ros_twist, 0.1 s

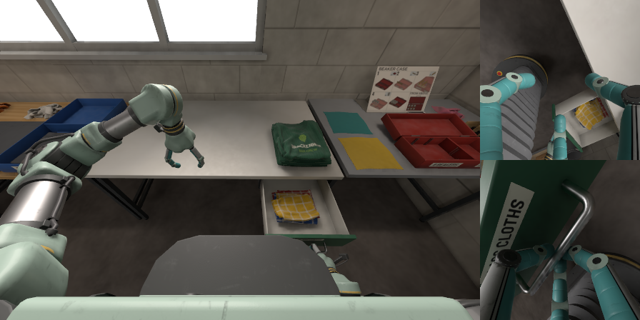R 253 -305 716, 59 0 -81, -81 -1 -59, 5, tips 0 -17 146, 7 4 147, -6 3 147. L 489 182 1070, 9 -3 -100, 100 0 9, 73, tips 0 45 147, 39 -22 147, -39 -22 147. Base. Head 0 49. Camera 103 -1 1507, 66 0 -75, 0 -100 0

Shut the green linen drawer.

right_twist: {linear: {x: 0.000, y: 0.000, z: 0.000}, angular: {x: 0.00, y: 0.00, z: 0.00}}
right_gripper: {position: 0.011}
right_thumb: {thumb_x: 0.000, thumb_y: 0.033, thumb_z: -0.016}
right_index: {index_x: -0.036, index_y: -0.019, index_z: -0.032}
right_middle: {middle_x: 0.032, middle_y: -0.017, middle_z: -0.032}
left_twist: {linear: {x: 0.004, y: 0.000, z: -0.002}, angular: {x: 0.00, y: 0.00, z: 0.00}}
left_gripper: {position: 0.074}
left_thumb: {thumb_x: 0.000, thumb_y: 0.000, thumb_z: 0.000}
left_index: {index_x: 0.000, index_y: 0.000, index_z: 0.000}
left_middle: {middle_x: 0.000, middle_y: 0.000, middle_z: 0.000}
cmd_vel: {linear: {x: 0.000, y: 0.000}, angular: {z: 0.00}}
head: {pan: 0.00, tilt: 0.00}
